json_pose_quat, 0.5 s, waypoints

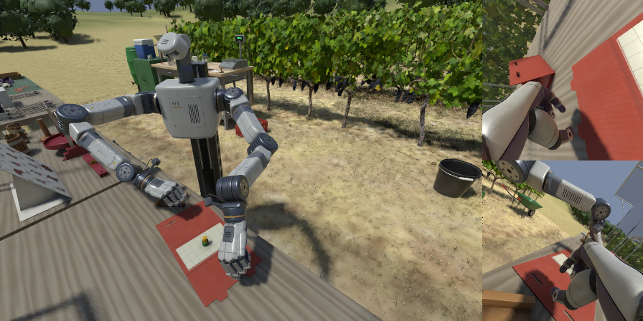R 543 63 52, 10 49 -87, 30 82 49, 17, tips 15 24 124, 15 69 125, 7 44 74, -10 40 66, -21 39 60. L 781 302 44, 11 40 -91, -92 38 6, 17, tips 15 -24 124, 15 -69 126, 6 -43 74, -10 -40 66, -22 -39 60. Base. Camera 1127 349 612, -84 -8 -53, -7 100 -5
{"right": {"position": [0.543, 0.063, 0.052], "rotation": [0.008, 0.162, 0.953, 0.257], "gripper": 0.017, "thumb": [0.015, 0.024, 0.124], "index": [0.015, 0.069, 0.125], "middle": [0.007, 0.044, 0.074], "ring": [-0.010, 0.040, 0.066], "little": [-0.021, 0.039, 0.060]}, "left": {"position": [0.781, 0.302, 0.044], "rotation": [0.160, -0.537, 0.816, 0.142], "gripper": 0.017, "thumb": [0.015, -0.024, 0.124], "index": [0.015, -0.069, 0.126], "middle": [0.006, -0.043, 0.074], "ring": [-0.010, -0.040, 0.066], "little": [-0.022, -0.039, 0.060]}, "base": [0.000, 0.000, 0.000]}

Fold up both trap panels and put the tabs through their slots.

{"right": {"position": [0.528, 0.051, 0.049], "rotation": [0.024, 0.094, 0.962, 0.257], "middle": [0.006, 0.043, 0.073], "little": [-0.021, 0.039, 0.059]}, "left": {"position": [0.782, 0.298, 0.041], "rotation": [0.161, -0.537, 0.816, 0.142], "thumb": [0.015, -0.025, 0.125], "index": [0.015, -0.069, 0.125], "little": [-0.021, -0.039, 0.060]}}
